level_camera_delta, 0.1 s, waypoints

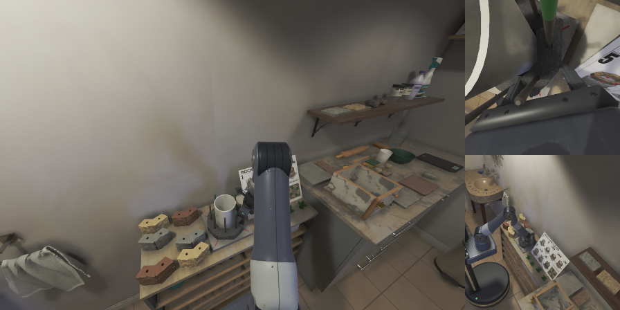R 48 745 546, -28 95 16, 48 0 88, 77. Base. Camera 829, 0 54 84, 100 0 0

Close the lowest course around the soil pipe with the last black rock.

R504504500501500499484 B500500500
